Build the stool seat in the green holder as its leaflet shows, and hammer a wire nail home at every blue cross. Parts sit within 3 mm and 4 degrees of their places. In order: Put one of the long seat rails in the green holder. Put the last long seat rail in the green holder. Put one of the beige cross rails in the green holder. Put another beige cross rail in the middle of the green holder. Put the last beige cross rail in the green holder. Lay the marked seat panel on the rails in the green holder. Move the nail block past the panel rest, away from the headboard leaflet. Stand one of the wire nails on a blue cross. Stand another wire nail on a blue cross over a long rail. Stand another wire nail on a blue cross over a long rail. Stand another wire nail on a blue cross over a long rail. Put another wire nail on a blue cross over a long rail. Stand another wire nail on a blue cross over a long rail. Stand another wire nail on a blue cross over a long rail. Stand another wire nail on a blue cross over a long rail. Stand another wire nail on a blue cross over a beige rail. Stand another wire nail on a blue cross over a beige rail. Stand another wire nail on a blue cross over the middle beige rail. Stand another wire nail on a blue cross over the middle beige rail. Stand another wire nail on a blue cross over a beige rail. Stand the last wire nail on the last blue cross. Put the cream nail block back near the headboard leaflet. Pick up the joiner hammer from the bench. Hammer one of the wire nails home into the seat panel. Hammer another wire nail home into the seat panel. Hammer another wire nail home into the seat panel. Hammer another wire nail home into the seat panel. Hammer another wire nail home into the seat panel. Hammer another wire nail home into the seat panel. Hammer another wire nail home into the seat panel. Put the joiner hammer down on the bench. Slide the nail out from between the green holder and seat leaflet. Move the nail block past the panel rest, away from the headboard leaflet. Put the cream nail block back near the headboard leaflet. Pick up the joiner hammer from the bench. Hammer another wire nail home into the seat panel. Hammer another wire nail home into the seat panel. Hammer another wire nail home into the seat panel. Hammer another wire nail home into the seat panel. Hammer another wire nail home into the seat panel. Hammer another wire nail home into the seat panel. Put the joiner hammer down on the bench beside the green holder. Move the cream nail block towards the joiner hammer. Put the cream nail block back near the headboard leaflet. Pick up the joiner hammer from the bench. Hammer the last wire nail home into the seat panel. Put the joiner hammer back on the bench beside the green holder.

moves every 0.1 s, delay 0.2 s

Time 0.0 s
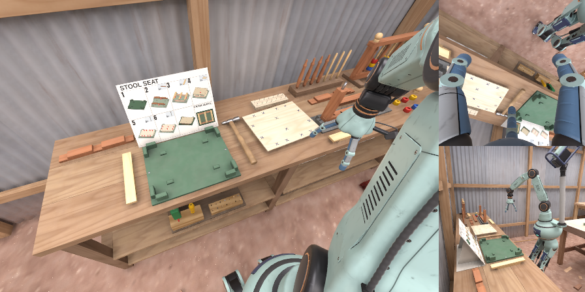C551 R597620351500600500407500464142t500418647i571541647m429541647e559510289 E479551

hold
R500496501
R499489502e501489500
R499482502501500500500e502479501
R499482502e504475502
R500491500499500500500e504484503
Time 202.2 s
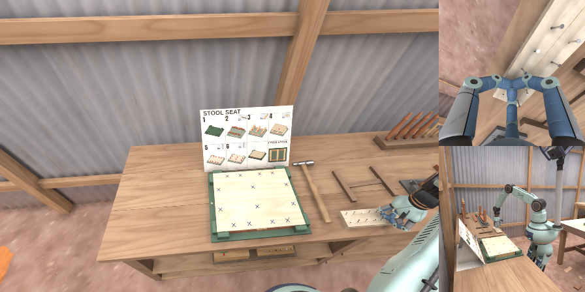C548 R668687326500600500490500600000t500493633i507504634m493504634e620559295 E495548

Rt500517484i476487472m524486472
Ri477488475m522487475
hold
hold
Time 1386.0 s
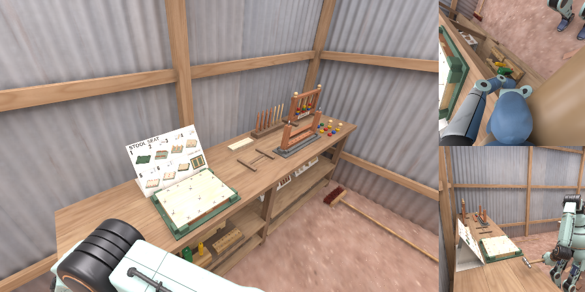C532 R435695329558571539447570452025t500499636i485490577m537478556e451582293 E462532

R500498500501500503500
hold
hold
hold
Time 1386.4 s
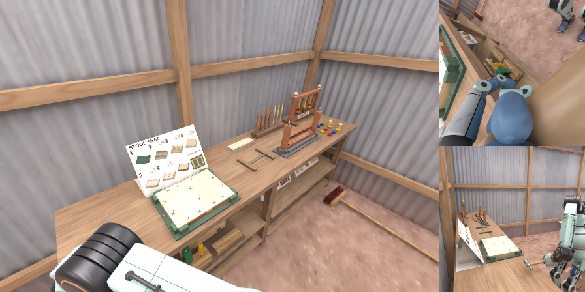C532 R436696328558571540448570451025t500499636i485490577m537478556e451582292 E462532

hold
R499499500
R498499501
R498499501501500502500
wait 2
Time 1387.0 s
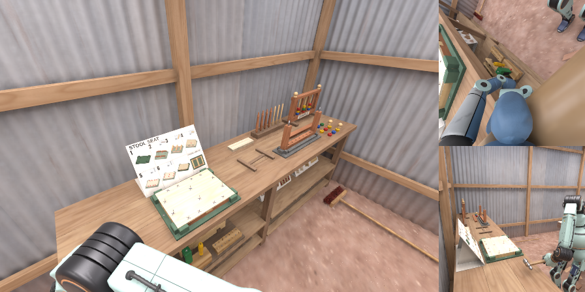C532 R435696328558571540447570451025t500499636i485490577m537478556e451582292 E462532

E501500
E515511
E542532
E573556
E593572
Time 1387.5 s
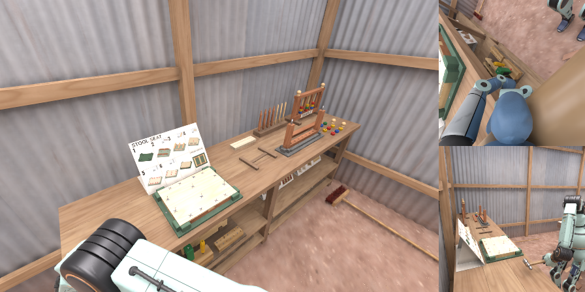C533 R438696331559572538446569453025t500499636i485490577m537478556e453582294 E464534

E593572
E571555
hold
hold
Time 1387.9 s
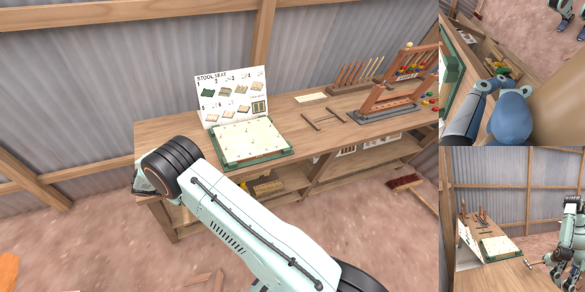C550 R480690350568572514432569476025t500499636i485490577m537478556e480576311 E485550

Ri530523444
hold
hold
hold
Rm443530462
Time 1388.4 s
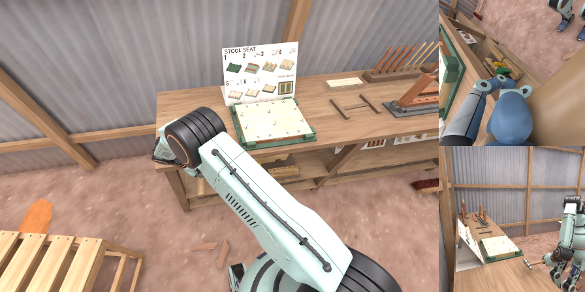C554 R491689353569572507430569483025t500499636i485490577m537478556e488575314 E490554

R500503500
R500511500
R499516500m443529463
R499516500i530523443
R500512500
R500505500
